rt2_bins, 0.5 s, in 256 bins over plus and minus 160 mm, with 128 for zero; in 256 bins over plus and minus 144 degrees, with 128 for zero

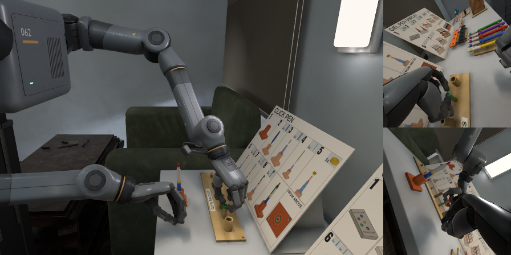R 469 -121 52, 56 -14 -82, 74 52 42, 0, tips 17 41 123, 24 52 124, 6 50 124, -13 51 121. L 608 -56 44, 0 -1 -100, -64 77 0, 4, tips 17 -31 108, 25 -60 109, 6 -43 75, -13 -40 66. Base. Camera 503 -678 466, 0 95 -30, 100 1 3

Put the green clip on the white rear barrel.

0 128 128 128 128 128 128 255 128 128 128 128 128 128 128 128 128 128 128 128 128 128 128 128 128 128 254 128 126 127 127 131 127 128 128 127 128 128 128 128 128 128
